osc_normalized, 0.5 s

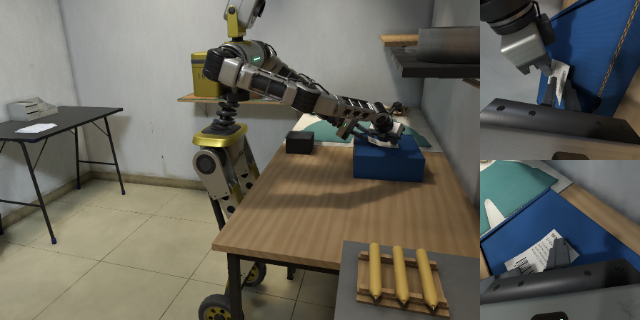R 622 116 865, 35 66 -66, 89 -46 0, 0. L 535 114 875, 88 -12 -46, -47 -3 -88, 14. Base. Camera 526 -1364 1307, -32 88 -34, 94 33 -4

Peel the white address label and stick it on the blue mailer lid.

[0.000, 0.000, 0.000, 0.000, 0.000, 0.000, 1.00, -0.149, -0.011, 0.055, 0.000, 0.000, 0.000, 0.67, 0.000, 0.000, 0.000]
